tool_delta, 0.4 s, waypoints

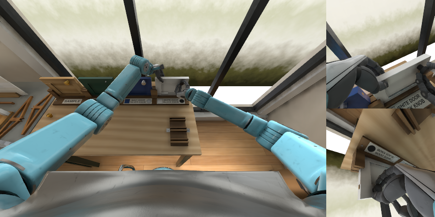R 115 468 497, 0 0 100, -61 79 0, 24, tips 15 27 125, 25 66 125, 6 66 126. L -7 461 532, 42 91 0, 0 0 -100, 13, tips 15 -33 124, 24 -60 125, 6 -61 125. Base. Head 0 56. Camera 631, 0 83 56, 100 0 0

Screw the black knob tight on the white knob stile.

R499501499500500394506t500497500i499503500m500503500 L500500501501500500487t503474490i497516494m499513494 B500500500
